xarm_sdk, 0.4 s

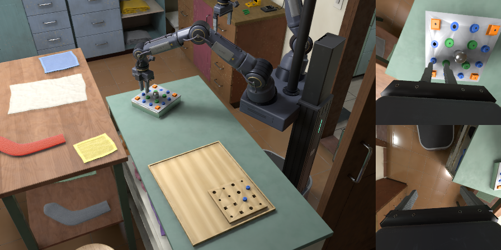R 446 -1 309, 0 0 -100, 0 100 0, 110. L 559 500 86, 0 0 -100, -100 -10 0, 27. Base. Camera -691 1522 1157, 52 -57 -64, -74 -67 -1
right.set_servo_cartesian([446.1, -1.2, 308.6, -179.9, -0.1, 180.0])
right.set_gripper_position(850)
left.set_servo_cartesian([558.7, 499.9, 86.3, 180.0, -0.2, -84.4])
left.set_gripper_position(211)
base.move(0.0, 0.0, 0.0)

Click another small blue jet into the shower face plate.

right.set_servo_cartesian([445.7, -1.2, 308.7, -179.9, -0.1, 180.0])
left.set_servo_cartesian([465.6, 517.2, 98.4, 180.1, -0.1, -86.7])
